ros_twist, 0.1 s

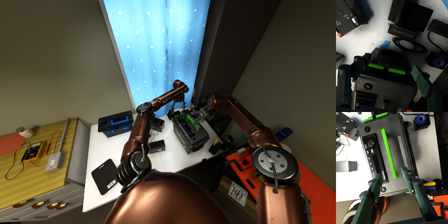R 572 294 345, 6 25 -97, 97 -25 0, 51. L 625 551 225, -3 -14 -99, 97 -25 0, 103. Camera 61 61 1010, 44 51 -74, 75 -66 0

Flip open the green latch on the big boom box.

right_twist: {linear: {x: 0.005, y: 0.006, z: -0.063}, angular: {x: 0.00, y: 0.00, z: -0.04}}
right_gripper: {position: 0.047}
left_twist: {linear: {x: 0.003, y: -0.005, z: -0.073}, angular: {x: 0.00, y: 0.00, z: 0.00}}
left_gripper: {position: 0.103}
